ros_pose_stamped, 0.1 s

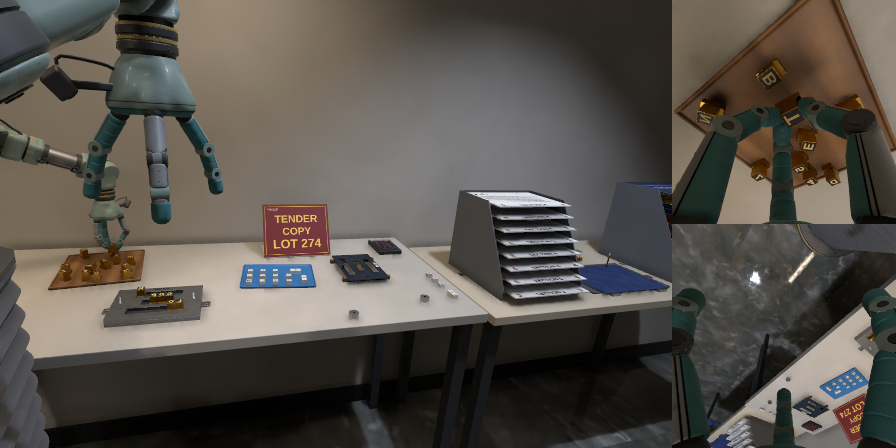R 421 -165 411, 0 0 -100, 0 100 0, 142, tips 0 -82 147, 71 41 147, -71 41 147. L 279 693 59, 0 0 -100, 99 -15 0, 10, tips 0 23 148, 6 -6 145, -6 -6 145. Base. Camera 415 -653 519, 42 86 -29, 90 -43 6
right_pose: {position: {x: 0.4209, y: -0.1649, z: 0.4108}, orientation: {x: 0.000, y: -1.000, z: 0.001, w: 0.001}}
right_gripper: {position: 0.1421}
right_thumb: {thumb_x: 0.0000, thumb_y: -0.0818, thumb_z: 0.1467}
right_index: {index_x: 0.0707, index_y: 0.0408, index_z: 0.1467}
right_middle: {middle_x: -0.0707, middle_y: 0.0408, middle_z: 0.1467}
left_pose: {position: {x: 0.2789, y: 0.6925, z: 0.0586}, orientation: {x: -0.758, y: -0.652, z: -0.002, w: 0.001}}
left_gripper: {position: 0.0105}
left_thumb: {thumb_x: 0.0000, thumb_y: 0.0227, thumb_z: 0.1485}
left_index: {index_x: 0.0060, index_y: -0.0060, index_z: 0.1453}
left_middle: {middle_x: -0.0060, middle_y: -0.0060, middle_z: 0.1454}
base: {forward: 0.0000, left: 0.0000, turn_left: 0.000}

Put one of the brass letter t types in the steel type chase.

right_pose: {position: {x: 0.4204, y: -0.1655, z: 0.4110}, orientation: {x: 0.000, y: -1.000, z: 0.000, w: 0.001}}
left_pose: {position: {x: 0.2783, y: 0.6918, z: 0.0919}, orientation: {x: -0.758, y: -0.652, z: -0.002, w: 0.001}}
left_gripper: {position: 0.0000}
left_thumb: {thumb_x: 0.0000, thumb_y: -0.0047, thumb_z: 0.1340}
left_index: {index_x: -0.0055, index_y: 0.0105, index_z: 0.1343}
left_middle: {middle_x: 0.0050, middle_y: 0.0110, middle_z: 0.1344}
